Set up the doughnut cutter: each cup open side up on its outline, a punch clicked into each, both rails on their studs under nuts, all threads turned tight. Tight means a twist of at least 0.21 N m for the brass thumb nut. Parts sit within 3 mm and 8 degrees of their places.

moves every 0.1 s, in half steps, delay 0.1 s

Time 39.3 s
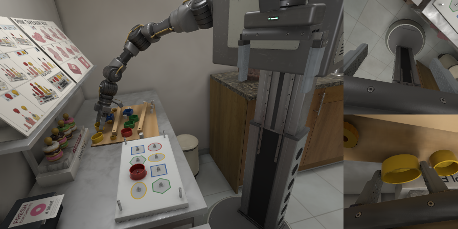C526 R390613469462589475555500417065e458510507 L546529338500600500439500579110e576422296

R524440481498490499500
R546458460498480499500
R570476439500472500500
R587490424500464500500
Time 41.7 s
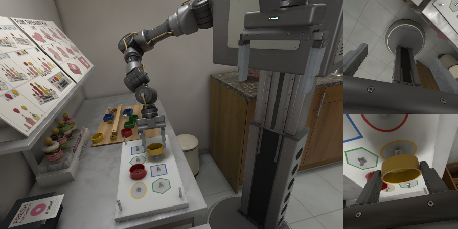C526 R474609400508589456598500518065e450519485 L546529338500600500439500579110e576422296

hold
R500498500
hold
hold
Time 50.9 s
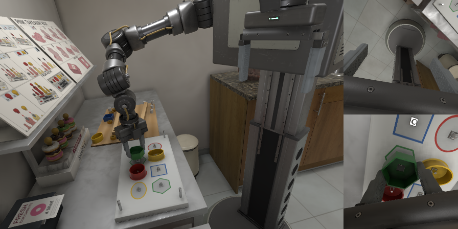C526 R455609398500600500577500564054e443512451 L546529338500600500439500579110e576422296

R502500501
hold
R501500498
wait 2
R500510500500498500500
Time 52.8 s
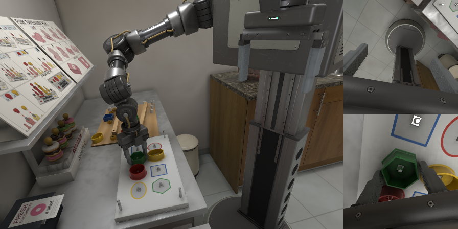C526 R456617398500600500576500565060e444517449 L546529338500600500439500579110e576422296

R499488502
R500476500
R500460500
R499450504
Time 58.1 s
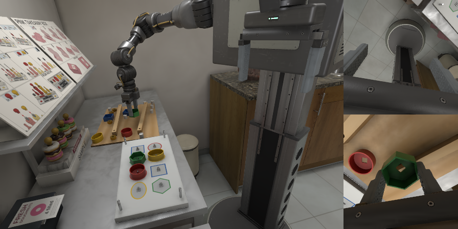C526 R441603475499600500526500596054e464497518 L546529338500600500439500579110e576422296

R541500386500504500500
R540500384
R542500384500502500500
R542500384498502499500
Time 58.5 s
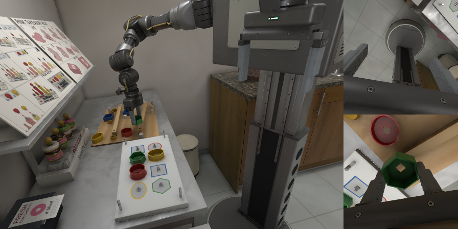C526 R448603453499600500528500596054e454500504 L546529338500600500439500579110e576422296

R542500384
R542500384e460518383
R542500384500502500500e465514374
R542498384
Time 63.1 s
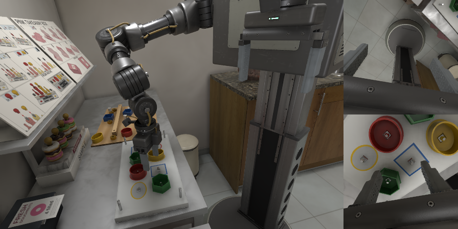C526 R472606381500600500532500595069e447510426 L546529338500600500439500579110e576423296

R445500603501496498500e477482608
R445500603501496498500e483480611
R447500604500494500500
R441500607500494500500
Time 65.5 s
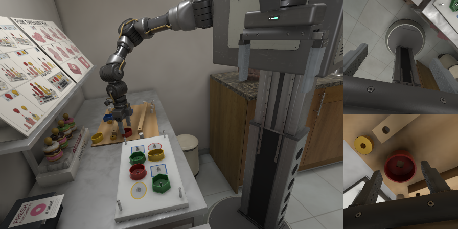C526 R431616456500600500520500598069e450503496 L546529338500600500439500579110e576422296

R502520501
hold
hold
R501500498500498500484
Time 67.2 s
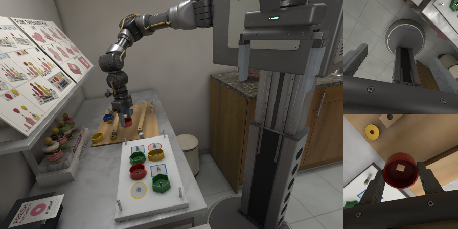C526 R436603451499600500528500596056e451498499 L546529338500600500439500579110e576422296

R580500426500540497500e475510443
R583500423498540499500
R580500426500540500500
R582500428500540500500
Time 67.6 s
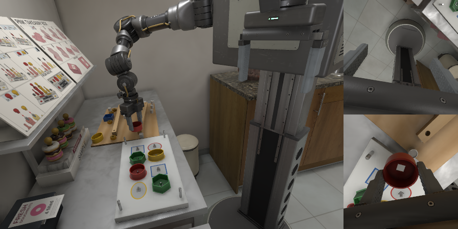C526 R451603437500600500551500586056e447500489 L546529338500600500439500579110e576422296

R578504429500538500500
R570516439498532499500
R555526450498526499500
R533530470498518499500
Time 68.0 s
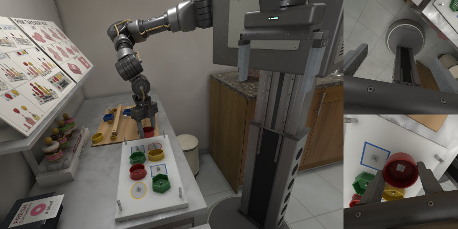C526 R466604424499600500571500571056e443506473 L546529338500600500439500579110e576422296

R517530486500510500500e500520472
R504520498
hold
hold
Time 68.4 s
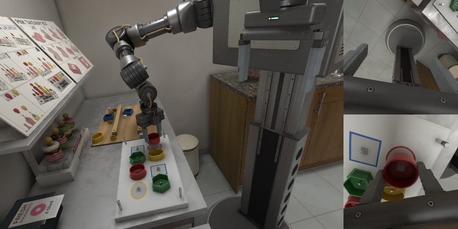C526 R471609420500600500576500564056e443510466 L546529338500600500439500579110e576422296

hold
R501510498
R501520498
R503530500
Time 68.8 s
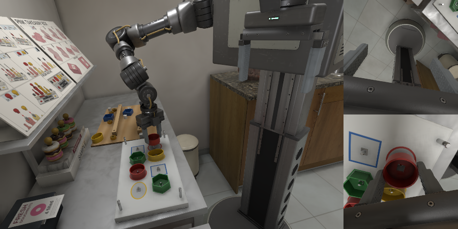C526 R471610420500600500576500565056e443511466 L546529338500600500439500579110e576422296

R502530501
R500526500
R500518500
hold
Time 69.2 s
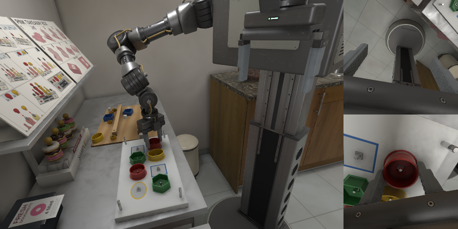C526 R471616420500600500576500565056e444515466 L546529338500600500439500579110e576422296

R500502500
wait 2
R500500500500500500510
R500500500500500500506
hold
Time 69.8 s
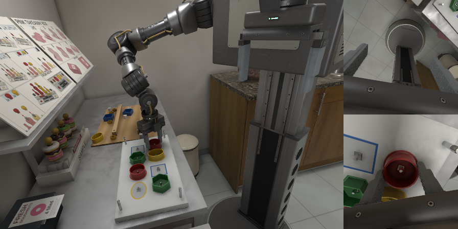C526 R471617420500600500576500565056e444515466 L546529338500600500439500579110e576422296

hold
R502494501
R502484501
R500470500
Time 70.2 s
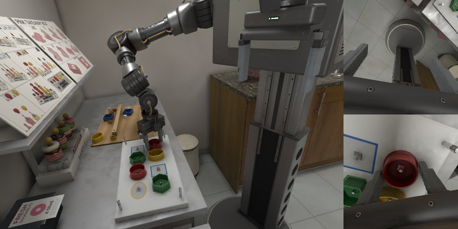C526 R471616420500600500576500565062e444515466 L546529338500600500439500579110e576422296

R500454500
R485450506503496503500
R460458516506490505500
R426474529512484510516e494464510
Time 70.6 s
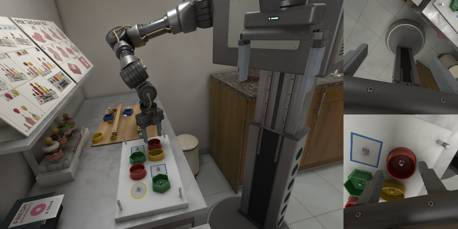C526 R469608421499600501575500566062e443511467 L546529338500600500439500579110e576422296

R398488540517478514500e495468512
R382496544519474518500e496472515
R374500548517472520500e499476517
R374500548516472521500
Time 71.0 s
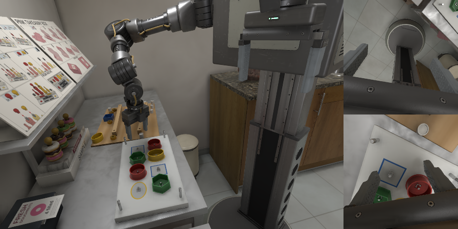C526 R450606428489599510565500576078e442504469 L546529338500600500439500579110e576422296

R372498547515472523500
R375496546516472524500
R372496547513472524500
R372498544512472526500
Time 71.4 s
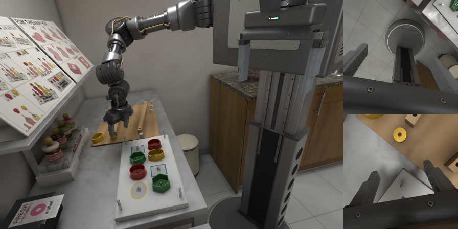C526 R426605437472595516550500587078e443502473 L546529338500600500439500579110e576422296

R373498545509474526500
R382504542511474525500e505500519
R397516536508478522500e504508511
R425526524504482517500e503516500
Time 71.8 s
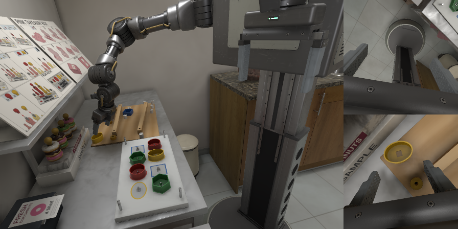C526 R402606445456588517534499594078e444501478 L546529338500600500439500579110e576422296

R457534514501490511500e504526501
R483526504e504524501
R497516500
hold
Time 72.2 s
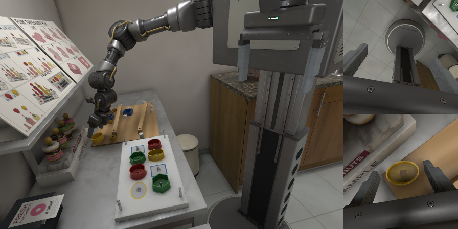C526 R394611448449585515528500596078e444505478 L546529338500600500439500579110e576422296

hold
R501510498
R500522500
R500532500
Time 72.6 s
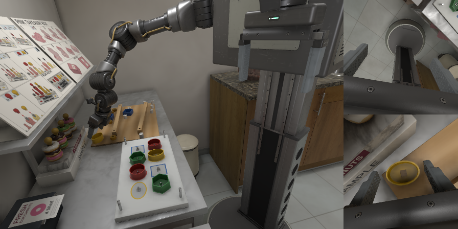C526 R394612447449585515528501596078e444506478 L546529338500600500439500579110e576422296

R502532501
R501528498
R503522500
R501512498
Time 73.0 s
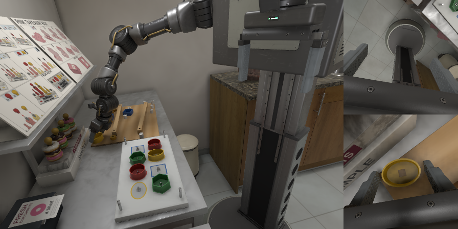C526 R394618448449585515528500596078e445510476 L546529338500600500439500579110e576422296

hold
hold
R500500500500500500484
hold
hold
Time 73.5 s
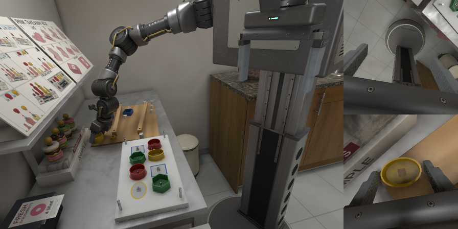C526 R395619447449585515528501596076e445511475 L546529338500600500439500579110e576422296

hold
R500498500
R500488500
R500472500
R500452500
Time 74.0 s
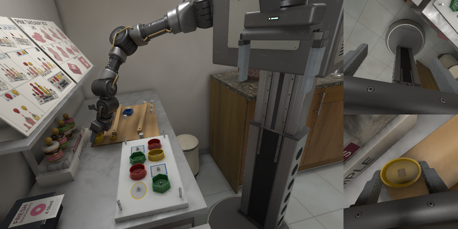C526 R395619447449585515528500596065e445511475 L546529338500600500439500579110e576422296

R503438500
R512434492
R527442481500498500500
R552458460503494500500e494476492
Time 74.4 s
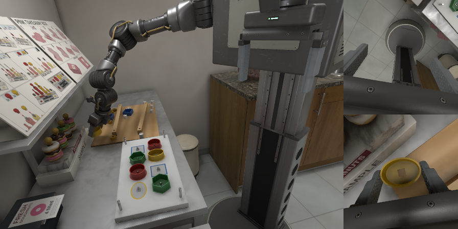C526 R395608447449585514528501596065e445504480 L546529338500600500439500579110e576422296

R574476442503490500500e491488474
R590490424500488500500e489500454
R592496415500486500500e487508437
R587500406500486500500
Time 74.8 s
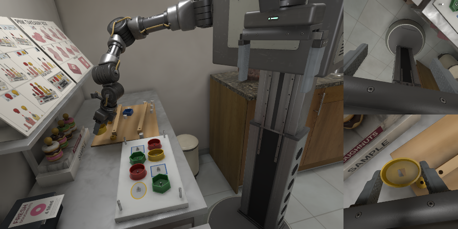C526 R408602437448585512523500597065e443502476 L546529338500600500439500579110e576422296

R582500399501484498500
R576502394501484498500
R573500391500484500500e500518385
R566500391500484500500e505512382
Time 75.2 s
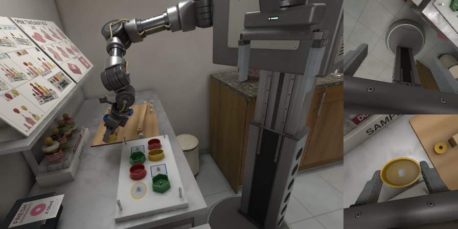C526 R424602419448585507512500599065e441505459 L546529338500600500439500579110e576422296

R565500388500484500500e512504374
R565500385500484500500e522498365
R565500388500484500500e529484363
R566498391500484500500e538486370
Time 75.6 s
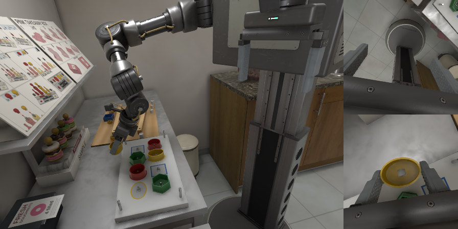C526 R437602397447585501502500600065e444506435 L546529338500600500439500579110e576422296

R567498389500482500500e545492381
R570500392500484500500e552492385
R571502397500484500500e557490391
R567512408500486500500e560506407
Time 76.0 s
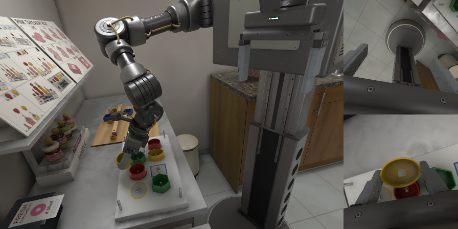C526 R449602376447585495491500600065e452504411 L546529338500600500439500579110e576422296

R559524424500488500500e549518432
R538532451498492499500
R519532477
R504522495
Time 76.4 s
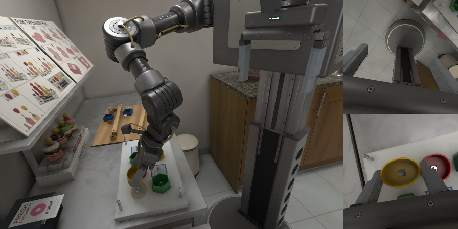C526 R461606361448585491483500599065e462507397 L546529338500600500439500579110e576422296

hold
hold
hold
hold
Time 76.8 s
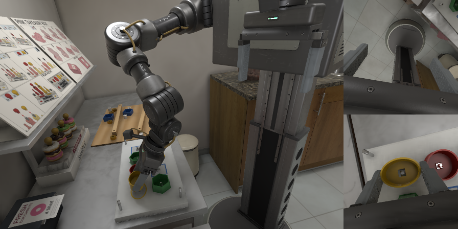C526 R461609361448585490482501598065e463509396 L545529338500600500439500579110e576422296

R501510498
R500522500502498501500
R502530501
R502530501
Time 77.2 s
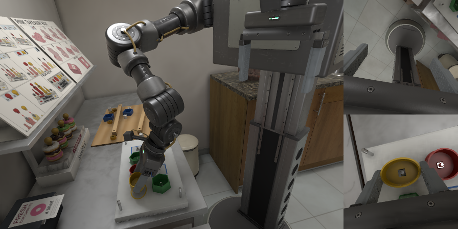C526 R461611360448585491482500598065e463510396 L546529338500600500439500579110e576422296

R501526498
R500518500
R500508500
hold
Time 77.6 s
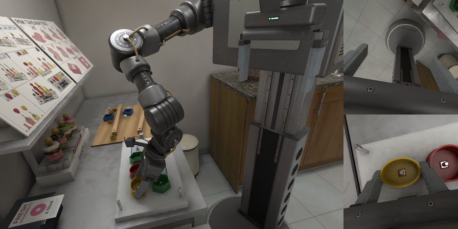C526 R461616360447585490482500598065e465514396 L546529338500600500439500579110e576422296

hold
hold
R500500500500500500510
R500500500500500500505
hold
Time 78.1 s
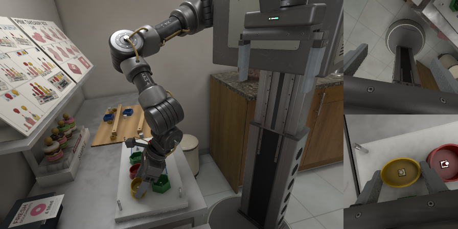C526 R461616360448585490481500598066e465514396 L546529338500600500439500579110e576422296

hold
R500494500
R500484500
R500468500
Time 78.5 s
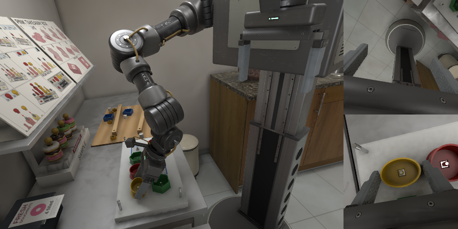C526 R461616360448585490482500598070e465514396 L546529338500600500439500579110e576422296

R500454500
R498448512500498497500
R493458533501492496500
R481472563502486494494
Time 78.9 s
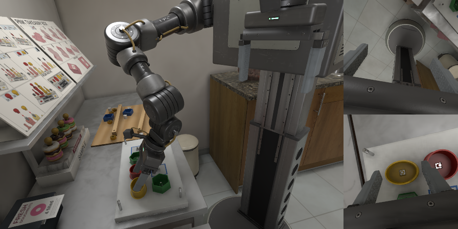C526 R461607362449585490481500598070e462509397 L546529338500600500439500579110e576422296

R475488589502480491500
R471496606502476488500e425488636
R470500616503474487500e428508672
R469500618505472488500e439510691
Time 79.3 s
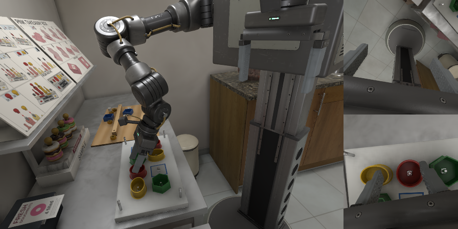C526 R457605378455588485467500595064e451504414 L546529338500600500439500579110e576422296

R470502616503472490500
R469502615505472491500
R472502615506474490500e494500696
R472500615506472490500
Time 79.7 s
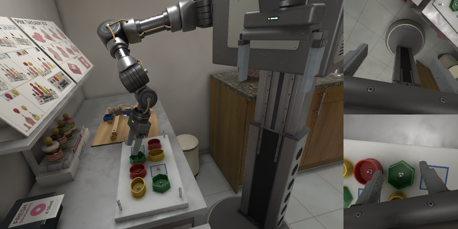C526 R451605401465591480451500587064e441504450 L546529338500600500439500579110e576422296

R470500616506472490500
R470500616506472492500
R469502618508472491500
R470502616508472491500
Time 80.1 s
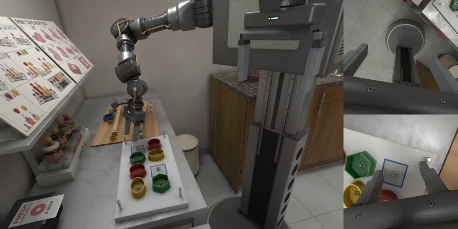C526 R445605423474594479436500577064e445503483 L546529338500600500439500579110e576422296

R470500616508472491500
R472500617509472492500
R469500620509472492500
R469500618511474493500
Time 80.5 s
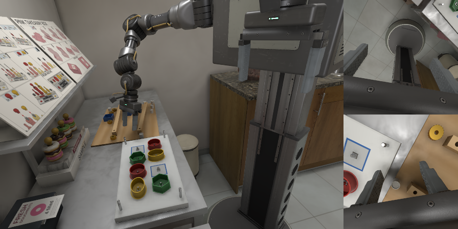C526 R439605445484597480423500564064e455498505 L546529338500600500439500579110e576422296

R469500618511474493500
R470500616511472493500
R470502616511472493500
R469502618511474496500
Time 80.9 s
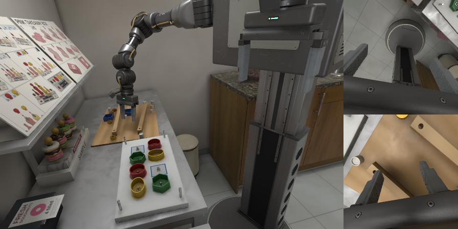C526 R433606468492598484413500549064e463496517 L546529338500600500439500579110e576422296

R469500618511474496500
R469500620511474496500
R468500619512472495500
R468502619513472497500
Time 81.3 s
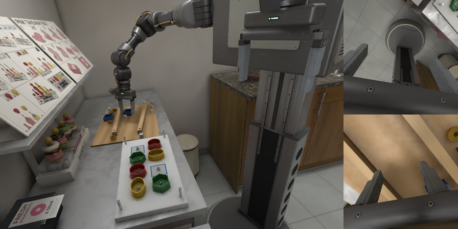C526 R427606491497599490406500533064e468495522 L546529338500600500439500579110e576422296

R468502616513472497500
R471510609511476499500
R477522590510480498500
R483532564508486499500
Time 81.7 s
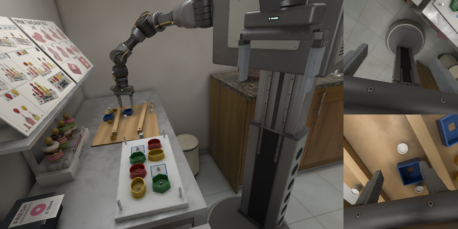C526 R421607512500600497401500517064e468496522 L546529338500600500439500579110e576422296

R489536535506492500500
R496528515
R500514503500498500500
R502502501
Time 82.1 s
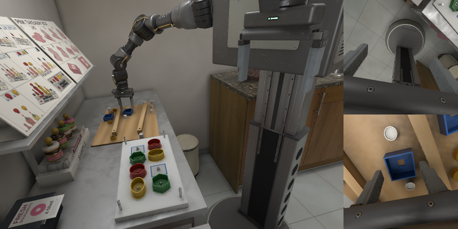C526 R419613519501600500401501511064e464499518 L545529338500600500439500579110e576422296

hold
hold
R500512500
R498526499
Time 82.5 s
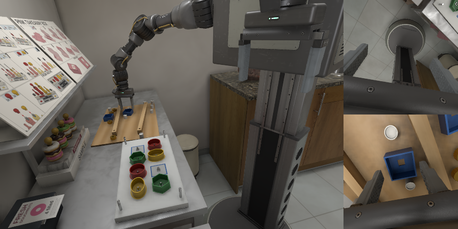C526 R420613519500600500401500511064e464499518 L546529338500600500439500579110e576422296

R500534500
R500530500
R502520501
hold
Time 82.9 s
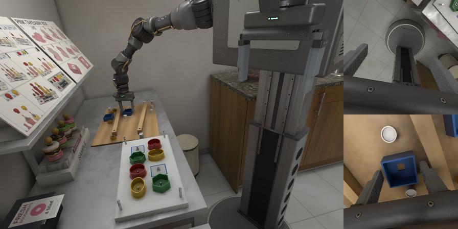C526 R419619519501600500401501511064e462502515 L546529338500600500439500579110e576422296

R500500500
R500498500502500501484
hold
hold
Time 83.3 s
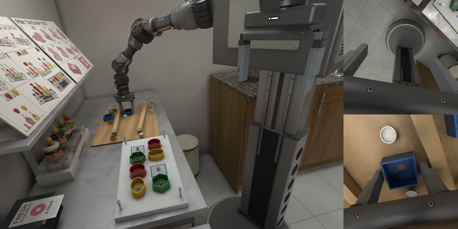C526 R419620519500600500401500511063e462503514 L546529338500600500439500579110e576422296

hold
R500498500
R500486500
R500472500500500500496
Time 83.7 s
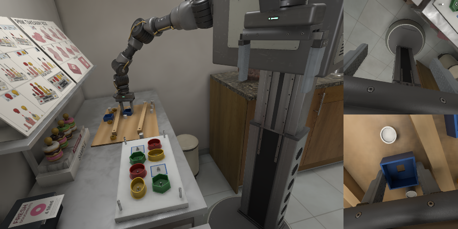C526 R419619519500600500401500511051e462503515 L546529338500600500439500579110e576422296

R500454500
R503440497
R507436488500504500500
R512442473498508499500
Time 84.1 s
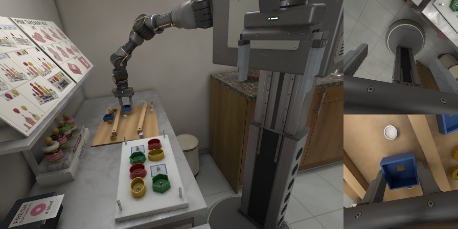C526 R419610519500600500401500511051e465498519 L546529338500600500439500579110e576422296

R522460446498514499500
R534474419500522500500
R542490400500526500500
R546496390500530500500
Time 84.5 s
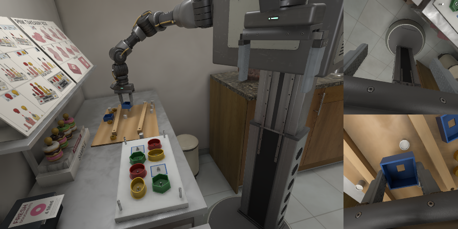C526 R424603508499600500402499522051e469495524 L546529338500600500439500579110e576422296

R547500388498530499500
R548500386498530499500
R549500389498530499500
R547500388500530500500e463504461
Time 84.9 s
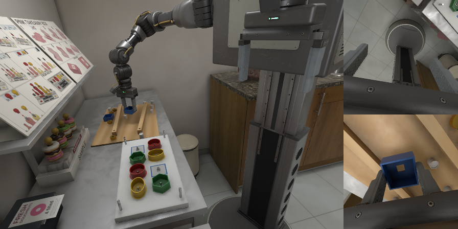C526 R433603487500600500409500541051e468495522 L546529338500600500439500579110e576422296

R547500388500530500500e456502450
R547498388500530500500e454506443
R547500391498530499500e453512435
R547500391498530499500
